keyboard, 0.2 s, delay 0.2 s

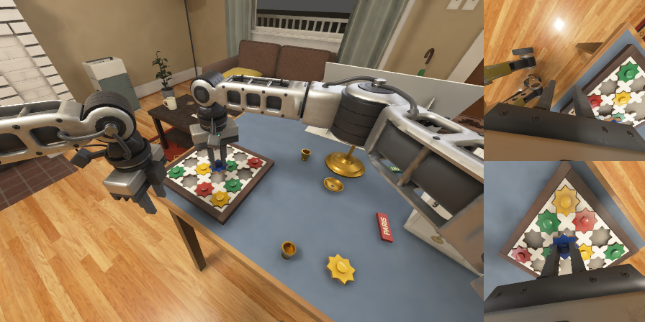R -67 356 387, 0 100 0, -94 0 -35, 20. L -193 344 246, 0 100 0, 17 0 99, 34. Base. Camera 444, 0 67 74, 100 0 0

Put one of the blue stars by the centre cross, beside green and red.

R> f5 x20
